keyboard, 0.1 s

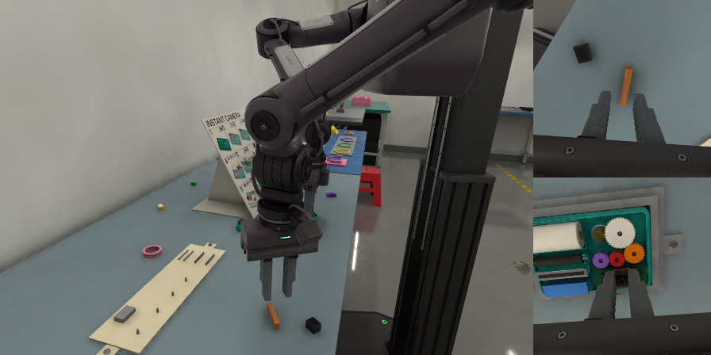R 121 347 807, 0 100 0, 31 0 95, 13. L 26 335 453, 0 100 0, -96 0 -29, 24. Base. Camera 391, 1 31 95, 100 -3 0

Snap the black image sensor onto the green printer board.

R> f1 z15
